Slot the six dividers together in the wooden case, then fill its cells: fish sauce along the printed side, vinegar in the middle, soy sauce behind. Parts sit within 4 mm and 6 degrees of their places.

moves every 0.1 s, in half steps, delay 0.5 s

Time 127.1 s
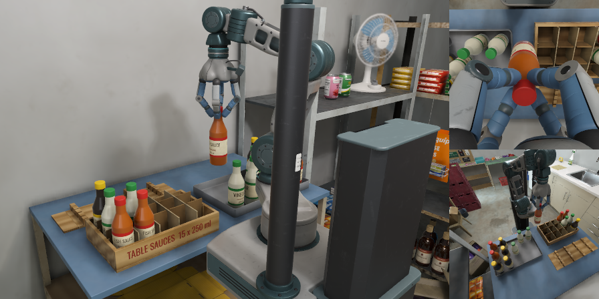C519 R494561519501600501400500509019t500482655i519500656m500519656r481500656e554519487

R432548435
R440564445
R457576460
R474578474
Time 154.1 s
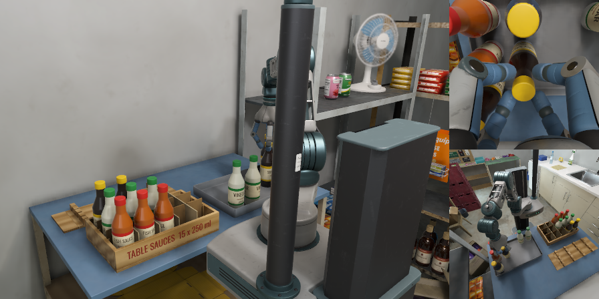C519 R543610592500600499400500508032t500475657i526500657m500526657r475500658e551523524

R500494500i462500471r539500470
R500482500m500462470
R498464499e507496489
R495436497
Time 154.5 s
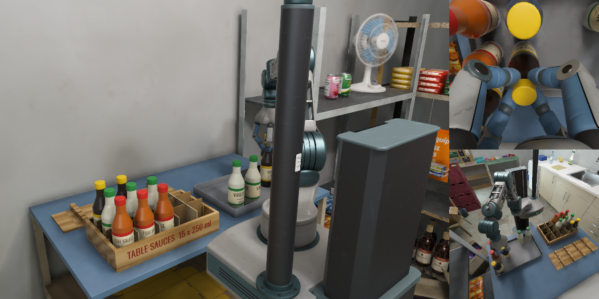C519 R543611592500600500400500508019t500481655i519500655m500519656r481500656e551523524

R488412489
R466410472
R443424456
R426448443
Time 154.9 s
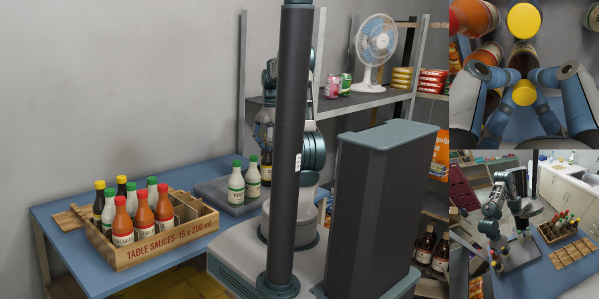C519 R544610592500600500400500508019t500481655i519500655m500519656r481500656e551523524

R416468435
R411484431
R409492431
R409496431
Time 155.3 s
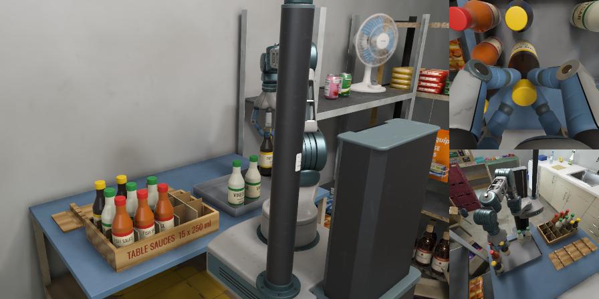C519 R540594590500600500400500509019t500481655i519500655m500519656r481500656e551521518

R411496431
R411498429
R411498429
R411498431
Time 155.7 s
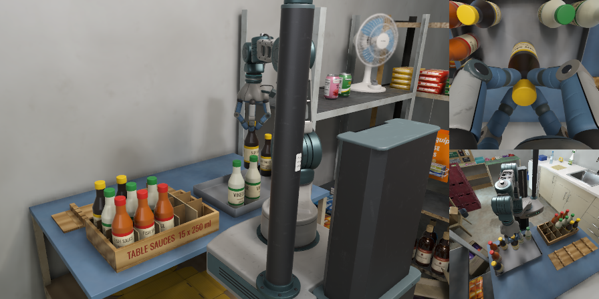C519 R523586576500600500400500508019t500481655i519500655m500519655r481500656e546517508

R411496431e480500491
R411496431
R411496431
R411498431
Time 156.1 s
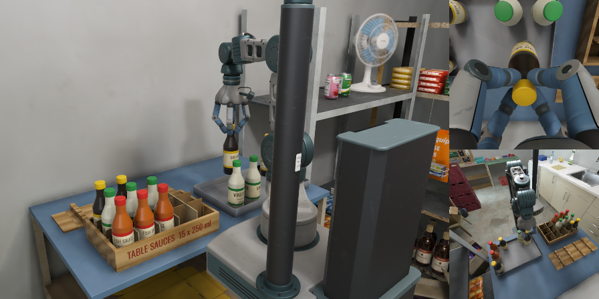C519 R504586562500600500400500509019t500481655i519500655m500519655r481500656e542516500

R411498431
R413498432
R411498431
R411498431
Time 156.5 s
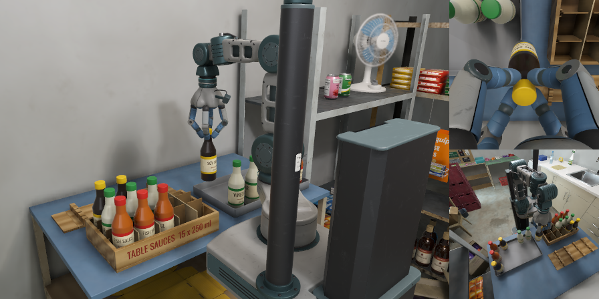C519 R485586547500600500400500509019t500481655i519500655m500519655r481500656e537516497

R413496432
R416496435
R425498441
R445498457
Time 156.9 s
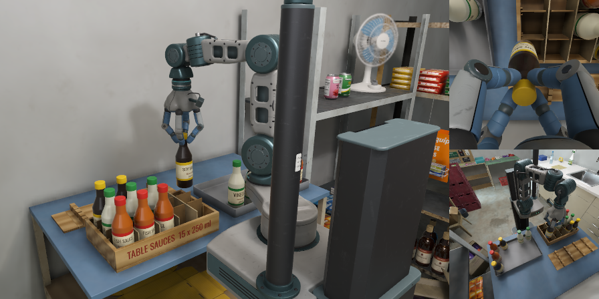C519 R465586532500600500400500509019t500481655i519500655m500519655r481500656e528516496

R466496472t500524485i462499471m500461470r539499469
R485496488
hold
hold
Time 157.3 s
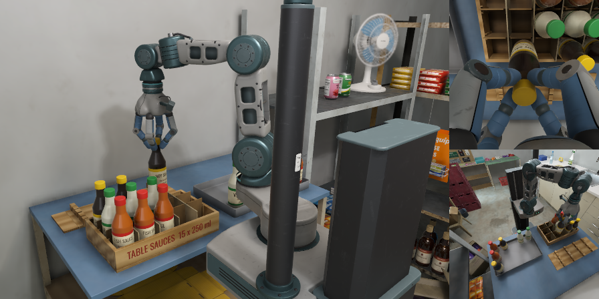C519 R446586517501600500400501509019t500481655i519500655m500519655r481500656e515517494

hold
hold
R502506501501498502500
R504518501
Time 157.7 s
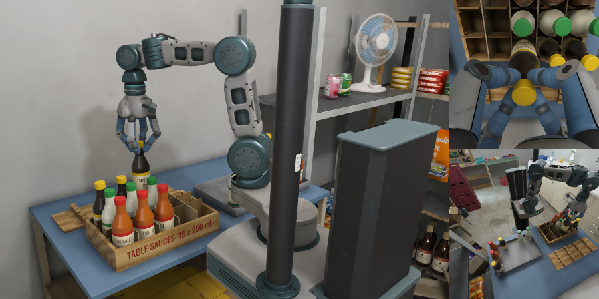C519 R438586510500600500400500508019t500481655i519500655m500519655r482500656e507517493

R504524501502500501500
R500526500
R501540498
R502556499i462499471r539499469
